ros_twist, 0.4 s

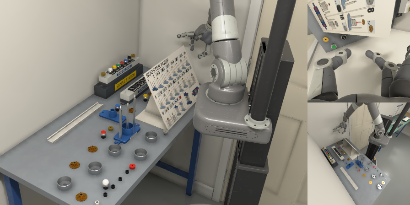R 214 -589 1093, 32 -27 -91, 76 -50 42, 39, tips 0 -33 176, 30 124 157, 0 29 178, -30 121 160. Base. Camera 140 1292 1903, 13 -84 -53, -98 -19 6

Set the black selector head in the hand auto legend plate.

twist: {linear: {x: -0.025, y: -0.018, z: -0.196}, angular: {x: 0.01, y: 0.02, z: 0.17}}
gripper: {position: 0.039}
thumb: {thumb_x: 0.000, thumb_y: 0.000, thumb_z: 0.000}
index: {index_x: 0.000, index_y: 0.000, index_z: 0.000}
middle: {middle_x: 0.000, middle_y: 0.000, middle_z: 0.000}
ring: {ring_x: 0.000, ring_y: -0.003, ring_z: 0.001}
cmd_vel: {linear: {x: 0.000, y: 0.000}, angular: {z: 0.000}}
